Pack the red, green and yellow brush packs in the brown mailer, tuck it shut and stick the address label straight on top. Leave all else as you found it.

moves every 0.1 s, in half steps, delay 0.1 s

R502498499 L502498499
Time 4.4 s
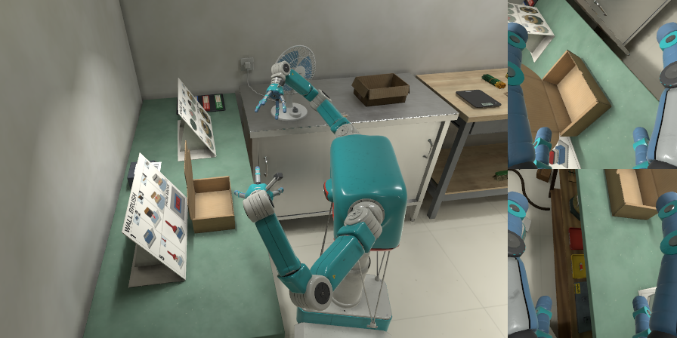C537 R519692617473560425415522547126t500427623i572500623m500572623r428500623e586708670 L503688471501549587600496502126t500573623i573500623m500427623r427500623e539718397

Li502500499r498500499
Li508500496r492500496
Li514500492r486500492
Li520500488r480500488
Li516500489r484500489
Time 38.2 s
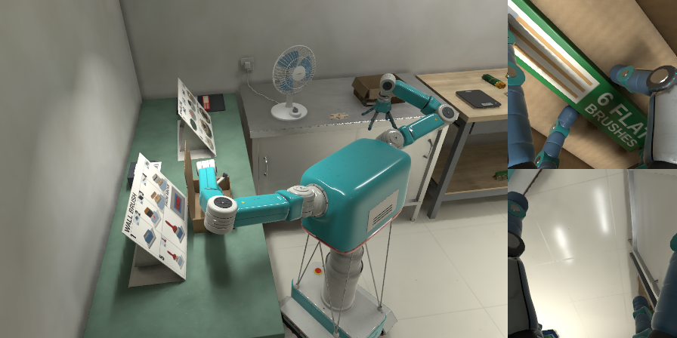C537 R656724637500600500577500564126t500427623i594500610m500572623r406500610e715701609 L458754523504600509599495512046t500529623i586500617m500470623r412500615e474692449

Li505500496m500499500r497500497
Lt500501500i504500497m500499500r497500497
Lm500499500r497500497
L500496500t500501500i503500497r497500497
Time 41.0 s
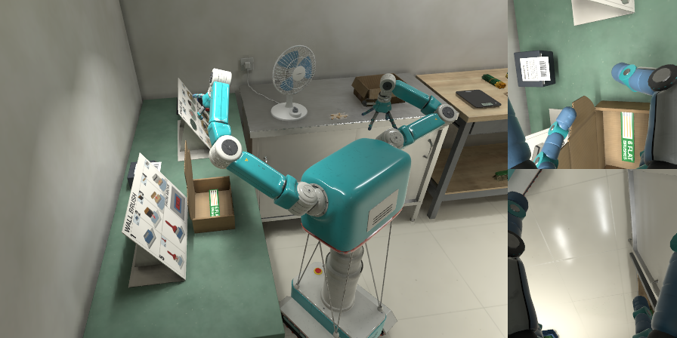C537 R656724637500600500577500564126t500427623i594500610m500572623r406500610e715701609 L453675580465587535571500570050t500531623i596500608m500468623r409500613e477667500

hold
hold
B502500497
L499498498500498500500 B508500490
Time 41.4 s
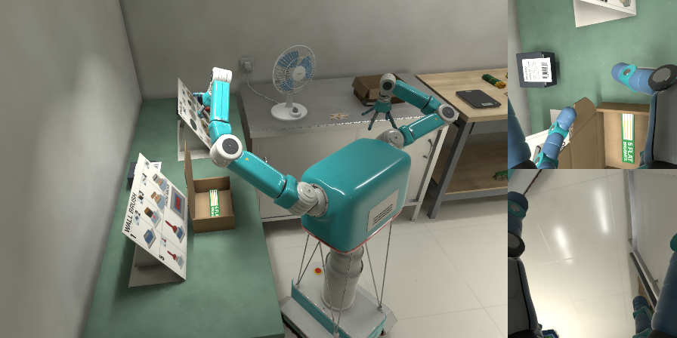C537 R656724637500600500577500564126t500427623i594500610m500572623r406500610e715701609 L453675580465587536571500570050t500531623i596500608m500468623r409500613e477667501

B517500478
L500500504500500500500 B525499465
R501500502 B533498453
B541497445
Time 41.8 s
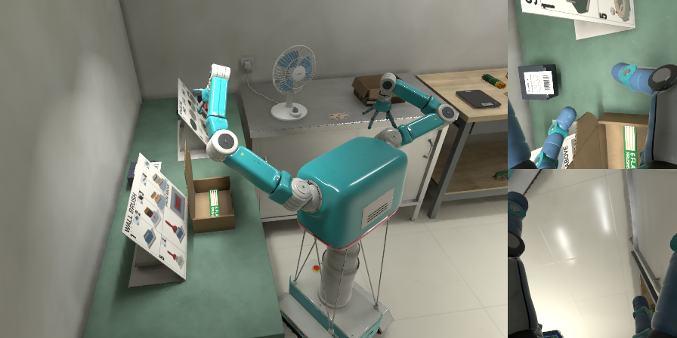C537 R659724639500600500581500558126t500427623i594500610m500572623r406500610e716701606 L452675597467586538576500566050t500531623i596500608m500468623r409500613e469667520

B549495439
R501498502 L500500504 B554494433
B559493430
B561491433
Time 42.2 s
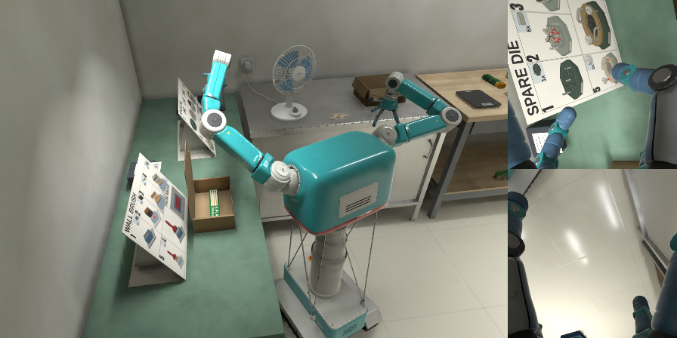C537 R669724642500600500591500541126t500427623i594500610m500572623r406500610e718701597 L458675643476587544587500549050t500531623i596500608m500468623r409500613e459667567

B563489436
B563488441
B561487444
B557485447
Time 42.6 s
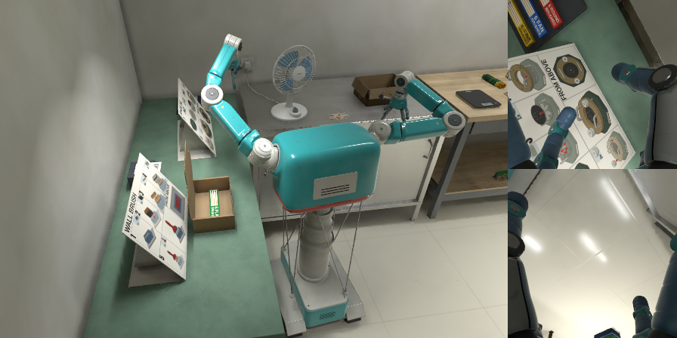C537 R681724645500600500599500517126t500427623i594500610m500572623r406500610e717701590 L476675697487587548597500526050t500531623i596500608m500468623r409500613e458667623

B553484453
B549483461
R500498500 B542481468
B535480477
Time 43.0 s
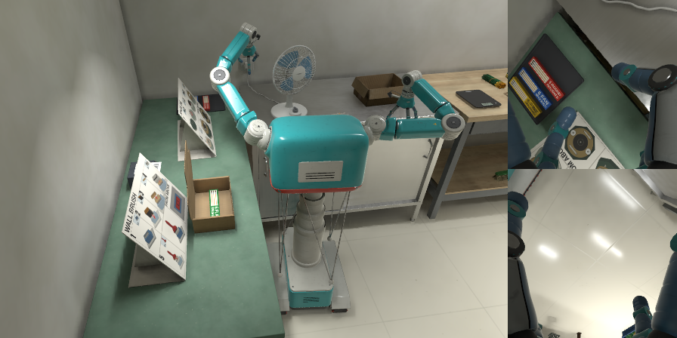C537 R690724646500600500600500497126t500427623i594500610m500572623r406500610e715701585 L499675738497587550600500507050t500531623i596500608m500468623r409500613e466667666

L498494492 B528479487
B520478498
B512477509
R498496496
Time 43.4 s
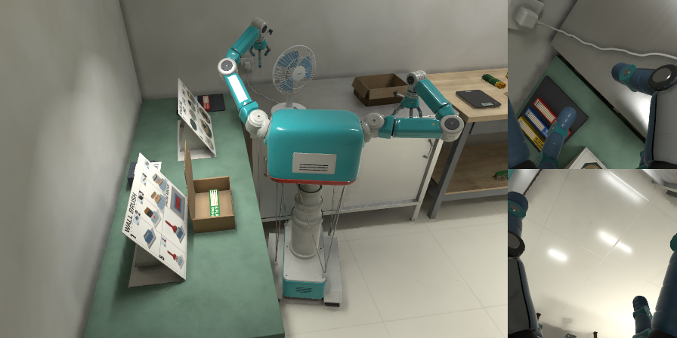C537 R694724646500600500599500488126t500427623i594500610m500572623r406500610e713701585 L512675755501587550600500497050t500531623i596500608m500468623r409500613e470667681

L496494493
hold
L503500501
hold
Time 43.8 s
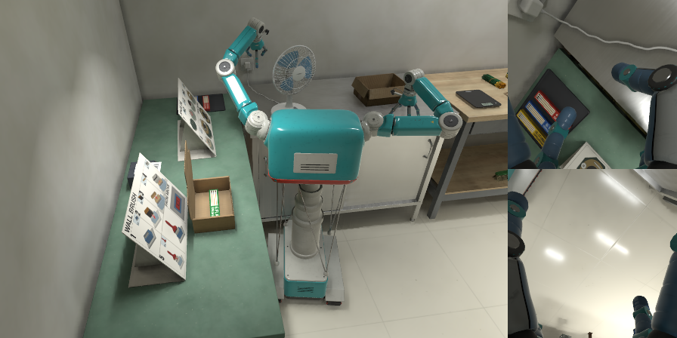C537 R692724651500600500600500492126t500427623i594500610m500572623r406500610e714701589 L506675751499587550600500501050t500531623i596500608m500468623r409500613e468667677

R499498498
hold
hold
hold
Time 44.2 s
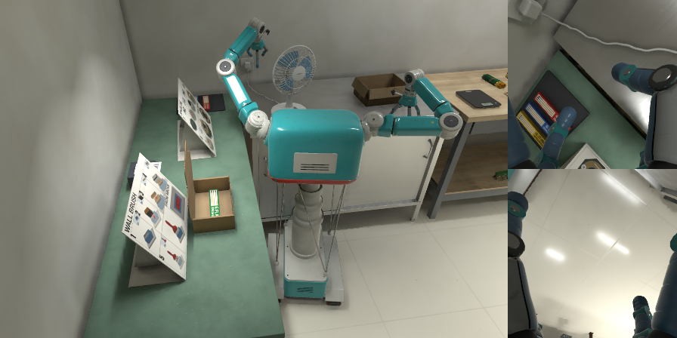C537 R692724650500600500600500492126t500427623i594500610m500572623r406500610e714701588 L507675752500587550600500501050t500531623i596500608m500468623r409500613e468668678

hold
L489510501 B500500500
L475522504
L459538504502498499500
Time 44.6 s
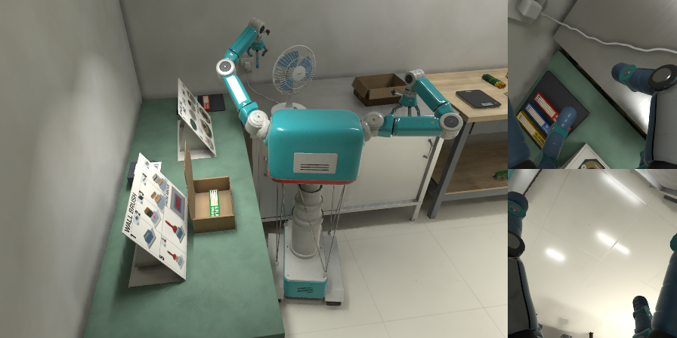C537 R693724648500600500600500491126t500427623i594500610m500572623r406500610e714701586 L507677752500587550600500500050t500531623i596500608m500468623r409500613e467669677

R498498505 L438556515502494499500
R498498508500498500500 L425572520
R498496501 L423570512503496501500
R500496496 L426568510503496501500
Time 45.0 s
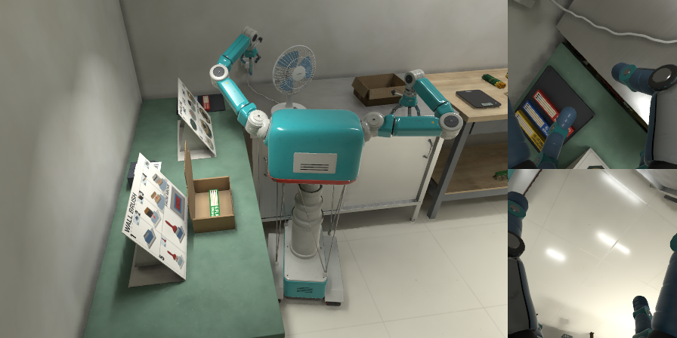C537 R692724650500600500600500492126t500427623i594500610m500572623r406500610e714701588 L492690755498586551600500504050t500531623i596500608m500468623r409500613e455677674

R500498496 L430572517503496501500
R501498497 L430574522e463530477
R500498496500502500500 L426574519502498499500e467526477
R502498495 L427570517502496499500
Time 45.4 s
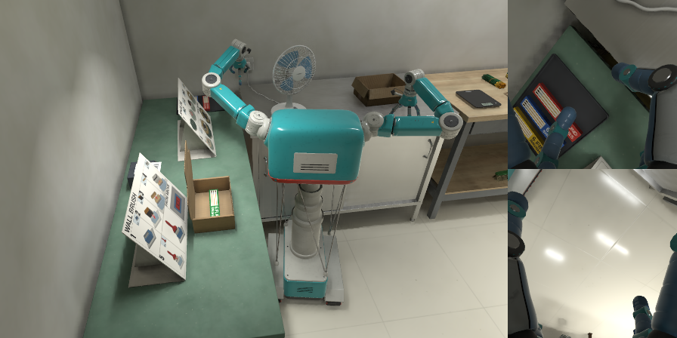C537 R692724650500600500600500492126t500427623i594500610m500572623r406500610e714701588 L476706759497585552600500506050t500531623i596500608m500468623r409500613e446684669

L428572518503496501500
L426572519503496501500
L427572517503496501500
L431568515503496501500
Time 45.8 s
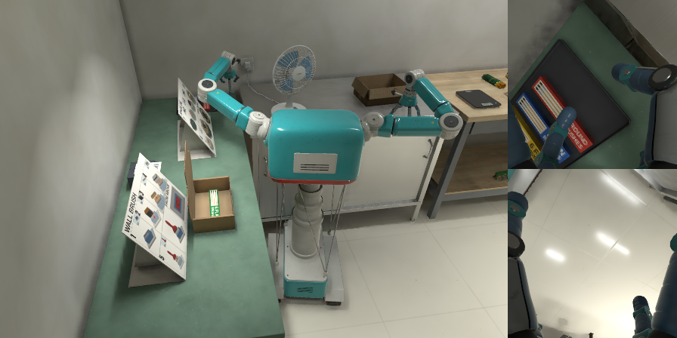C537 R692724650500600500600500492126t500427623i594500610m500572623r406500610e714701588 L460723763495585553600500509050t500531623i596500608m500468623r409500613e441691666

L438562515502496499500
L452544512
L470528507
L488510502
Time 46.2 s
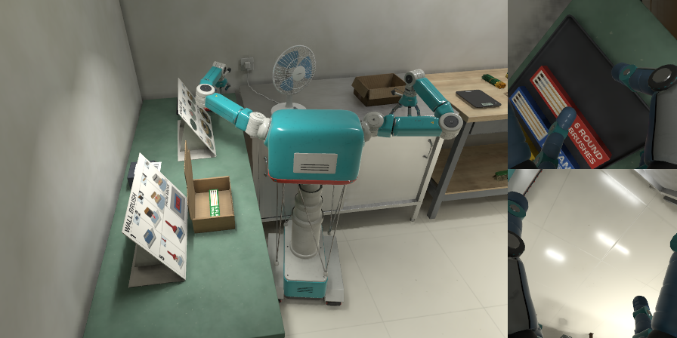C537 R692724650500600500600500492126t500427623i594500610m500572623r406500610e714701588 L448735766494584554599499511050t500531623i596500608m500468623r409500613e440695666

L496502500501498502500
L499498498
L501496497500500500500
hold
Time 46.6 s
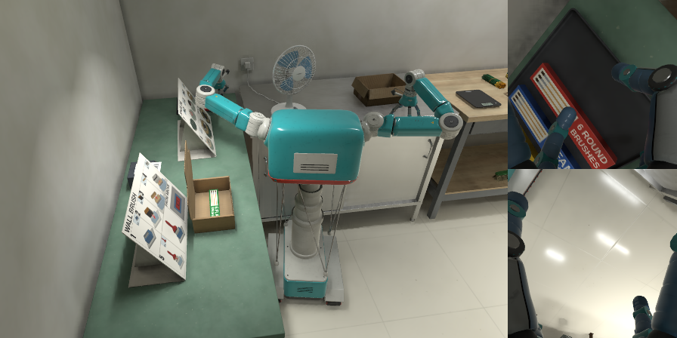C537 R692724650500600500600500492126t500427623i594500610m500572623r406500610e714701588 L447736766493584554599500512050t500531623i596500608m500468623r409500613e440696666

hold
L497502499497496499500
L494508501492492498500
L489518501486486496500
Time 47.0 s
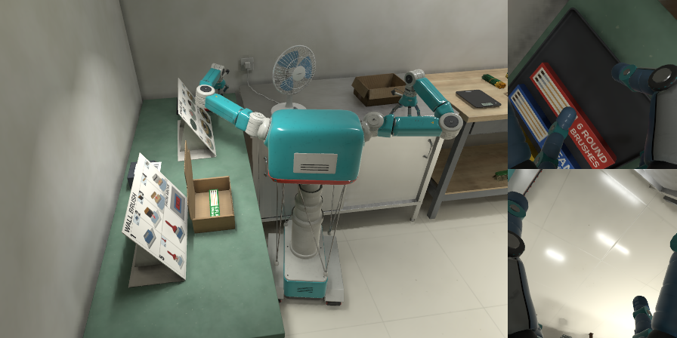C537 R692724650500600500600500492126t500427623i594500610m500572623r406500610e714701588 L447737766493585552599500514050t500531623i596500608m500468623r409500613e441696667

L487524500484480495500
L482528501479476495500
L480530502478474494500
L482528501478476494500
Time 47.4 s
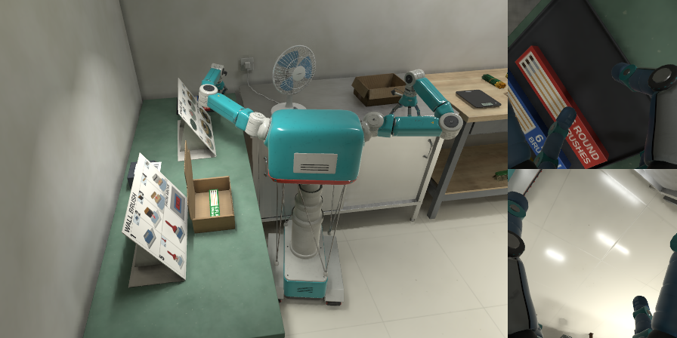C537 R692724650500600500600500492126t500427623i594500610m500572623r406500610e714701588 L443743766489591539596499529050t500531623i596500608m500468623r409500613e446698674

L484526500482480496500
L491522500489486497500
L498522496495492498500
L505516493e497498499
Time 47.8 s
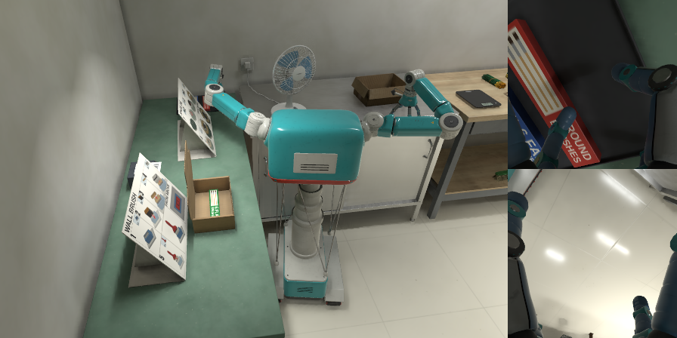C537 R692724650500600500600500492126t500427623i594500610m500572623r406500610e714701588 L441749766488596527591499541050t500531623i596500608m500468623r409500613e450701679

L515510490
R501498497 L525502484
L532500480r496500496
L542500477r495500495
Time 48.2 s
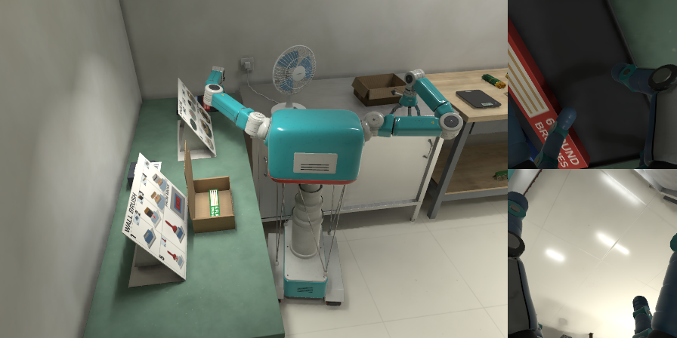C537 R692724650500600500600500492126t500427623i594500610m500572623r406500610e714701588 L444751764488596527591500542050t500531623i596500608m500468623r410500613e448699677

L548500476r494500495
L552500474r493500494
L554498473
L554498473r495500495
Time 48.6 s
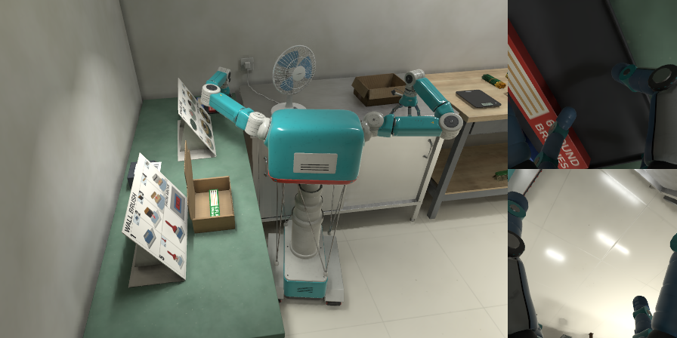C537 R692724650500600500600500492126t500427623i594500610m500572623r406500610e714701588 L455751759488596527591500542050t500531623i596500608m500468623r406500610e445698673

L552498474r495500495
L542496477r495500495
L532494483r495500494
L514484492
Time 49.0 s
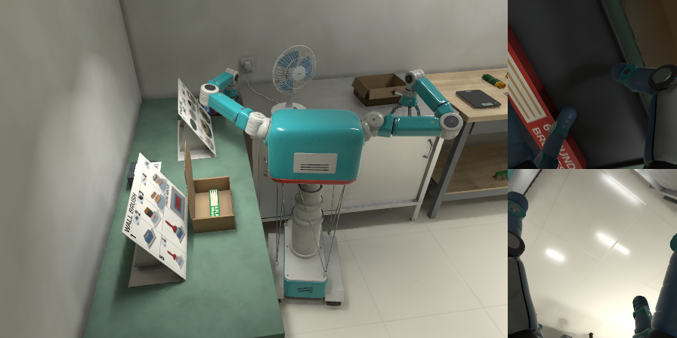C537 R692724650500600500600500492126t500427623i594500610m500572623r406500610e714701588 L465751754488595527591500542050t500531623i596500608m500468623r402500607e444697672

L496472500r496500495
L471466502497504499500r501500500
L450468500496508500500r502500501e496484488
L425478495493512499500e491488484
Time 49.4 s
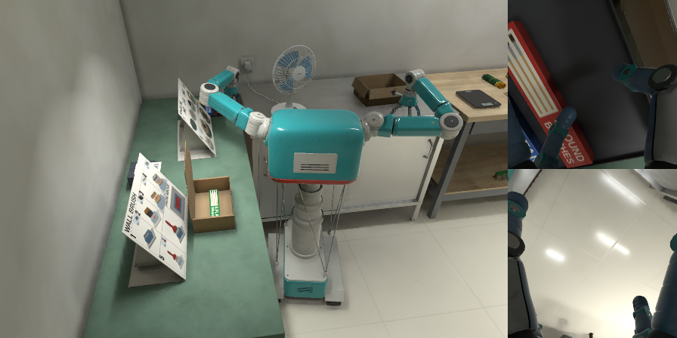C537 R692724650500600500600500492126t500427623i594500610m500572623r406500610e714701588 L462746754488596526592500540050t500531623i596500608m500468623r403500608e444694671

L407488491489514501500e489502483
L399496489489516501500r498500498e491508491
L397496490489518501500r498500498
L399494489489518501500r498500498
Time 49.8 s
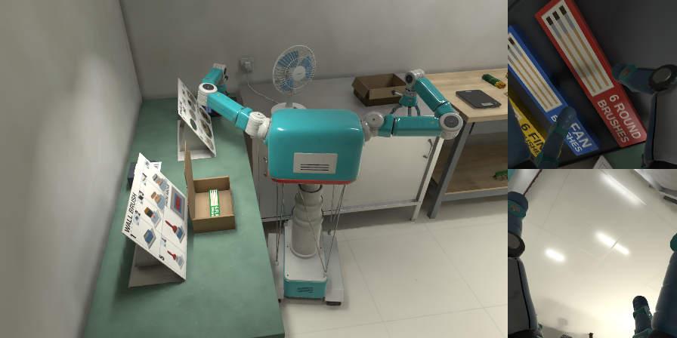C537 R692724650500600500600500492126t500427623i594500610m500572623r406500610e714701588 L442744752491598520596503529050t500531623i596500608m500468623r407500611e442695669

L401494490489518501500
L403496489489516501500r498500498
L416496491492514502500r498500498
L439496492494510501500r496500496
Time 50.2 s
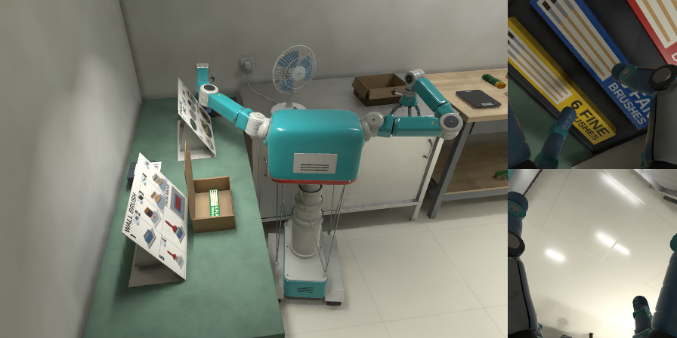C537 R692724650500600500600500492126t500427623i594500610m500572623r406500610e714701588 L421743749493599513598504517050t500531623i596500608m500468623r408500612e446698674

L460496494496508502500
L480496497
hold
hold
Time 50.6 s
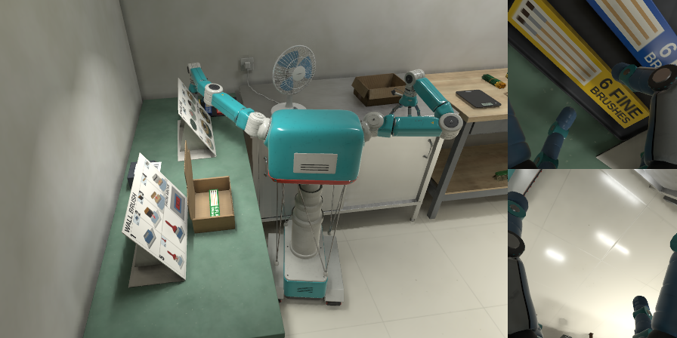C537 R692724650500600500600500492126t500427623i594500610m500572623r406500610e714701588 L414743749494599511599505512050t500531623i596500608m500468623r408500612e449699678

hold
L496510493
L492524486500502500500
L490536485
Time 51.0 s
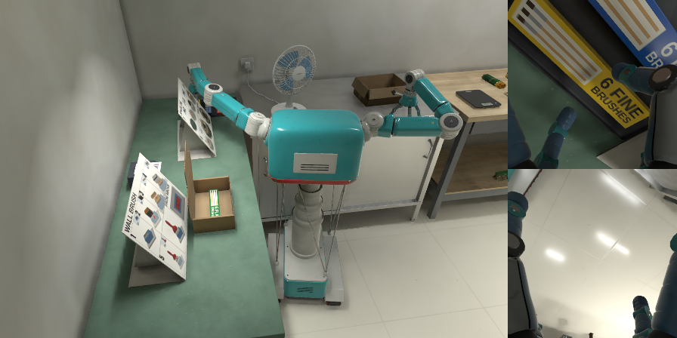C537 R692724650500600500600500492126t500427623i594500610m500572623r406500610e714701588 L414745748493599511599506512050t500531623i596500608m500468623r408500612e447700676

L493538490500502500500
L496534497
L500528500
L501516502
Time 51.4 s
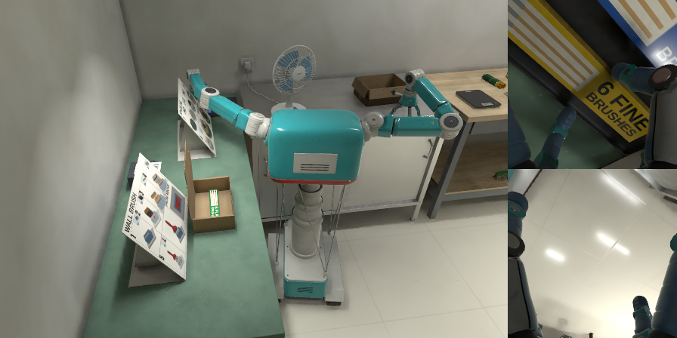C537 R692724650500600500600500492126t500427623i594500610m500572623r406500610e714701588 L412753746493599511599506511050t500531623i596500608m500468623r408500612e444703674

hold
hold
Lt500497501m500504500
Lt500490500m500511500
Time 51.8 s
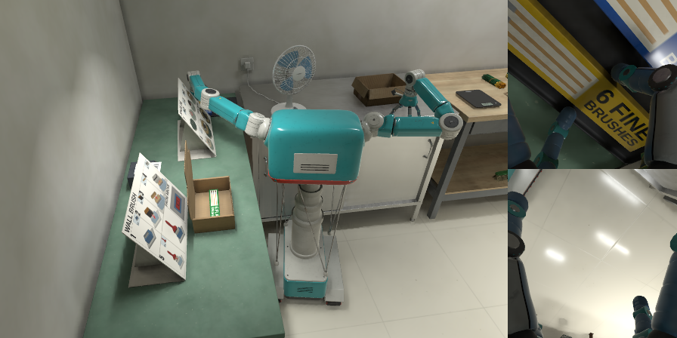C537 R692724650500600500600500492126t500427623i594500610m500572623r406500610e714701588 L412754746494599511599505511049t500531622i596500608m500468623r407500612e444704674

Lt500497500i499500501m500506499r497500497
Lt500490497i496500503m500514495r499500499
Lt500486494i495500504m500521490r502500502
Lt500484493i495500504m500521490r504500504
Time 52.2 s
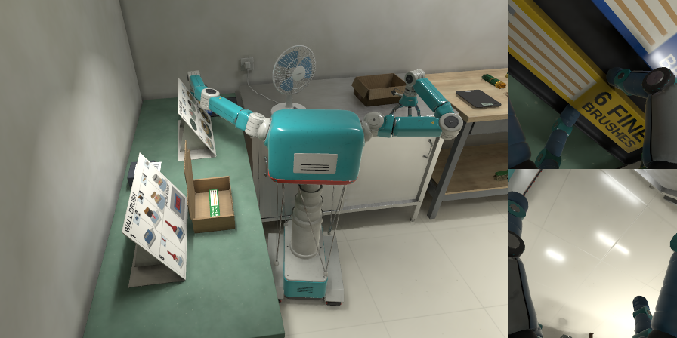C537 R692724650500600500600500492126t500427623i594500610m500572623r406500610e714701588 L412754746494599511599505511036t500525622i594500610m500476622r407500611e444704674

Li495500504m500520492r506500505
Li495500504r507500505
Li494500504r506500505
Li494500504m500520491r507500505
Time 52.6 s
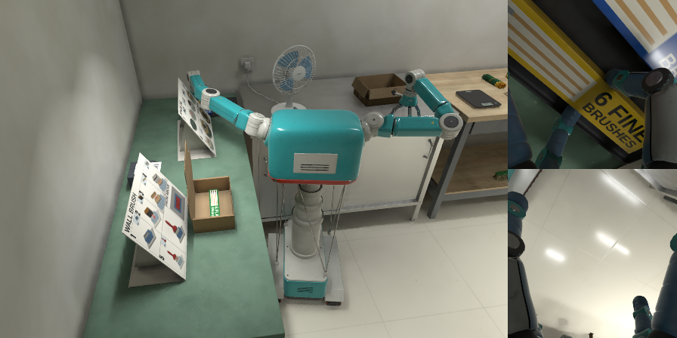C537 R692724650500600500600500492126t500427623i594500610m500572623r406500610e714701588 L413754746494599510599505511034t500524622i588500615m500477622r408500612e445704675

Li494500504r505500504
L498498501i494500503r506500504
L498486501i494500503
L500470500i494500503
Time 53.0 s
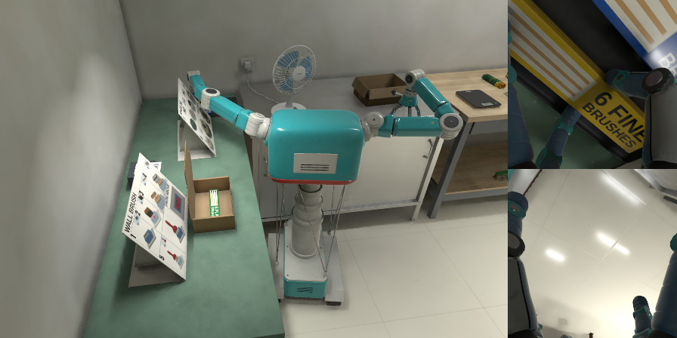C537 R692724650500600500600500492126t500427623i594500610m500572623r406500610e714701588 L413754746493599510599506511034t500524622i581500619m500477622r409500613e445703675

L511454503i495500502r506500504
L529442507i496500502r506500503e506468503
L551434514t500488495m500517493r506500503
L567430514502502499500t500490497m500513495r506500503
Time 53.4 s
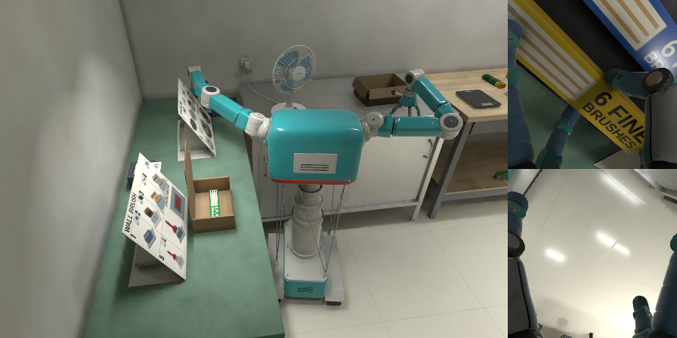C537 R692724650500600500600500492126t500427623i594500610m500572623r406500610e714701588 L417744748493599511599506511034t500524622i576500621m500477622r416500617e446697674

L575428509506502499500r506500503
L578428506511502499500t500490496
L578430501511502499500
R499498498 L581432502511504499500
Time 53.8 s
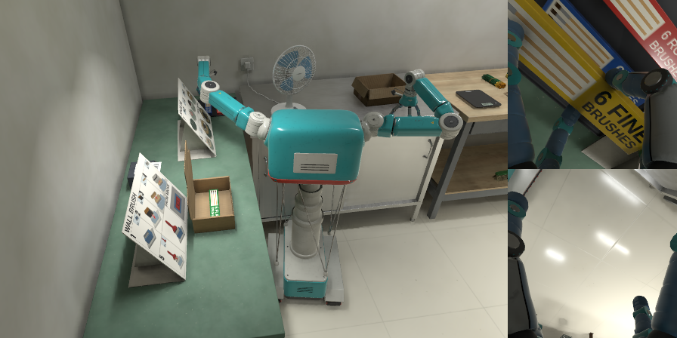C537 R692724650500600500600500492126t500427623i594500610m500572623r406500610e714701588 L433729750494598516599505509035t500524623i575500622m500476622r418500618e445691671

L581432502512504498500
L580430500512504498500e505472493
L580430500511502499500e512468498
L582432501511502499500
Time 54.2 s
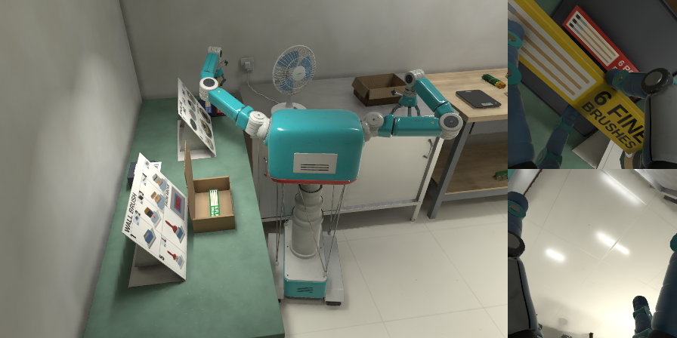C537 R692724650500600500600500492126t500427623i594500610m500572623r406500610e714701588 L450715751495597525600503507035t500524623i575500622m500476622r418500618e446685669

L582434501512504498500
L580432500512504498500
L578430501511504499500
L581430502511504499500
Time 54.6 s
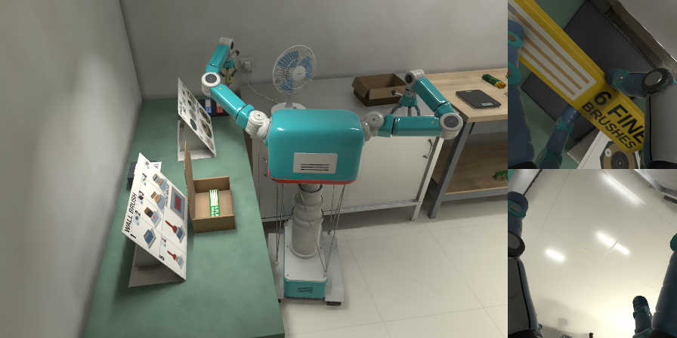C537 R692724650500600500600500492126t500427623i594500610m500572623r406500610e714701588 L468701752496594534600502505035t500524622i575500622m500476622r418500618e451679671

L581432502512504498500
L580432500512502498500
L580430500511502499500e544464515
L578432501511504499500e548462513
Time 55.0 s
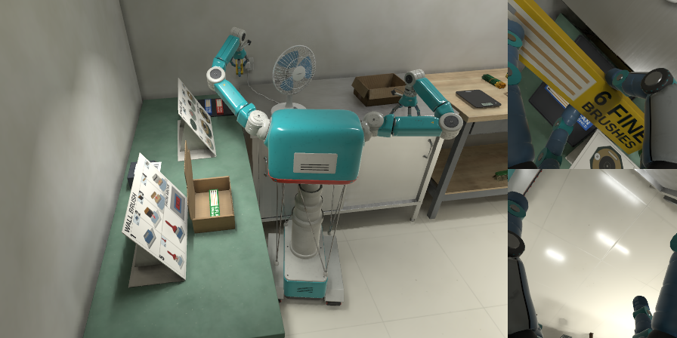C537 R692724650500600500600500492126t500427623i594500610m500572623r406500610e714701588 L485686753498591542600501503035t500524622i575500622m500476622r418500618e459673675

L573436501511504499500
L566444501511502499500
L550456500509502500500
L531470499
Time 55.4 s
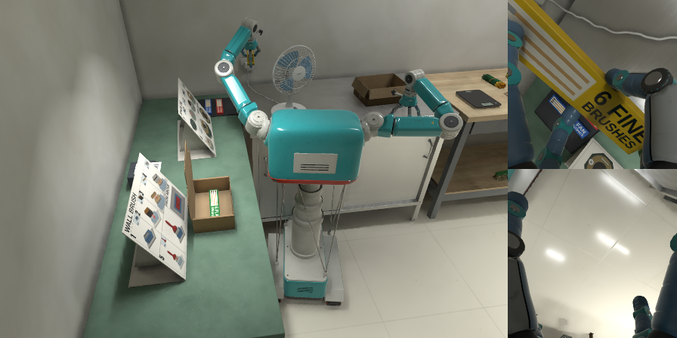C537 R692724650500600500600500492126t500427623i594500610m500572623r406500610e714701588 L501674753500587549600500501035t500524622i575500622m500476622r418500618e469667677

L513484500
L504494500502500499500
hold
hold
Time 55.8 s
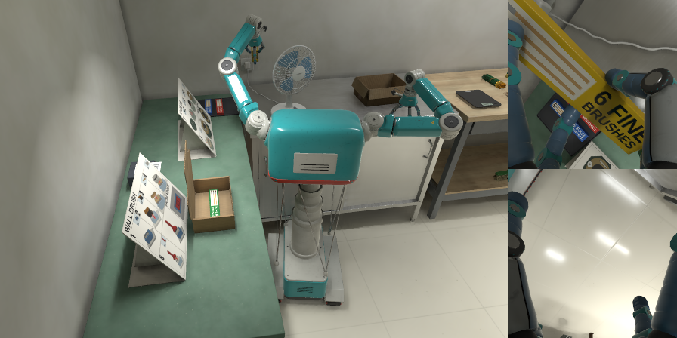C537 R692724650500600500600500492126t500427623i594500610m500572623r406500610e714701588 L504671754500587550600500501035t500524622i575500622m500476622r418500618e470666678

hold
hold
B498500504
B494500517
